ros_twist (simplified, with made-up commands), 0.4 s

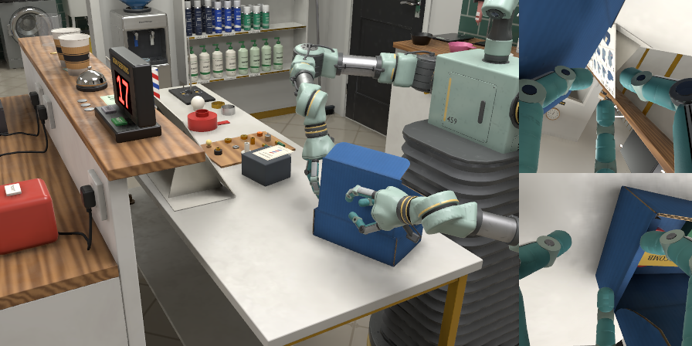R 479 -107 865, -4 29 -96, -10 95 29, 68, tips 0 -42 147, 36 22 146, -36 21 146. L 543 107 933, 11 -93 -35, 46 36 -81, 29, tips 0 23 147, 19 -11 146, -20 -11 147. Base. Camera 1263 981 1531, -43 -80 -42, -88 47 0

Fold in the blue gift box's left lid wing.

right_twist: {linear: {x: 0.000, y: 0.000, z: 0.000}, angular: {x: 0.00, y: 0.00, z: 0.00}}
right_gripper: {position: 0.071}
right_thumb: {thumb_x: 0.000, thumb_y: 0.000, thumb_z: 0.000}
right_index: {index_x: 0.000, index_y: -0.003, index_z: 0.000}
right_middle: {middle_x: 0.000, middle_y: 0.000, middle_z: 0.000}
left_twist: {linear: {x: -0.020, y: 0.119, z: 0.000}, angular: {x: 0.00, y: 0.00, z: 0.00}}
left_gripper: {position: 0.047}
left_thumb: {thumb_x: 0.000, thumb_y: 0.014, thumb_z: 0.000}
left_index: {index_x: 0.019, index_y: -0.010, index_z: -0.001}
left_middle: {middle_x: -0.012, middle_y: -0.007, middle_z: -0.001}
cmd_vel: {linear: {x: 0.000, y: 0.000}, angular: {z: 0.000}}
